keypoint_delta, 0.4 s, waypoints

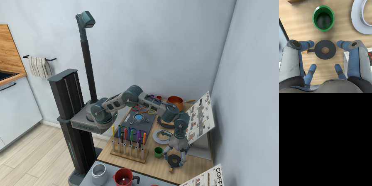R 217 764 600, 0 100 0, 96 0 29, 100, tips 0 -59 157, 59 0 158, 0 59 157, -59 0 158. Base. Camera 1671, 0 49 87, 100 0 0

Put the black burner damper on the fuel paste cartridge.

R500536499495500498503500501t500500500i500500500m500500500r499500500 B500500500
